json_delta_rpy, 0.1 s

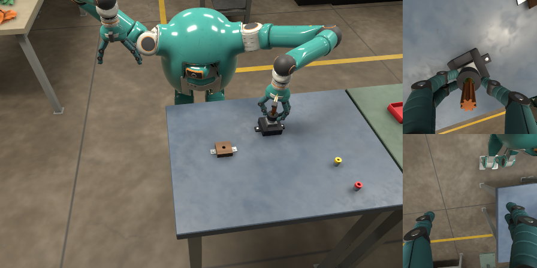R 305 -317 252, 0 0 -100, 0 100 0, 126, tips 0 -75 146, 12 74 147, -12 74 147. L 459 264 83, -2 1 -100, -43 -91 0, 38, tips 0 28 145, 12 -28 146, -12 -27 146. Base. Camera 1278 -59 912, -66 3 -75, 5 100 0

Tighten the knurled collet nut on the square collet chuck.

{"left": {"grip": 0.36, "index": {"index_x": 0.0, "index_y": -1.6, "index_z": 0.0}, "middle": {"middle_x": 0.0, "middle_y": -2.9, "middle_z": 0.0}}}
